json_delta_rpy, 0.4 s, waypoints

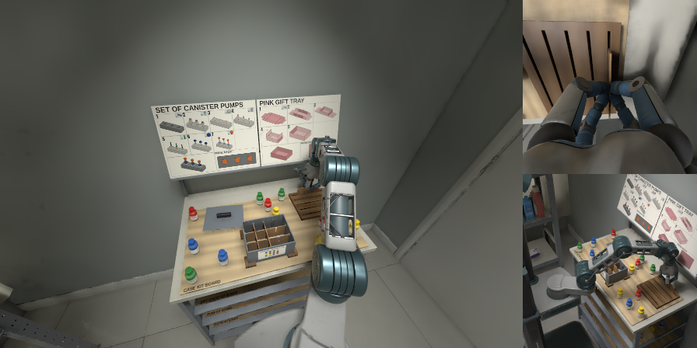R 671 -272 79, 9 0 -100, 72 -69 6, 4, tips 0 -11 157, 12 0 157, 0 11 157, -12 0 156. Base. Camera 25 143 705, 78 -18 -60, -22 -97 0

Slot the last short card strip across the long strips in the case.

{"arm": {"position": {"x": -13.3, "y": 1.3, "z": 57.6}, "rotation": {"roll": -0.1, "pitch": 0.5, "yaw": 8.3}, "grip": 0.00, "thumb": {"thumb_x": 0.0, "thumb_y": 13.3, "thumb_z": -7.6}, "index": {"index_x": -21.1, "index_y": 0.0, "index_z": -13.5}, "middle": {"middle_x": 0.0, "middle_y": -21.0, "middle_z": -13.5}, "ring": {"ring_x": 19.0, "ring_y": 0.0, "ring_z": -12.0}}}
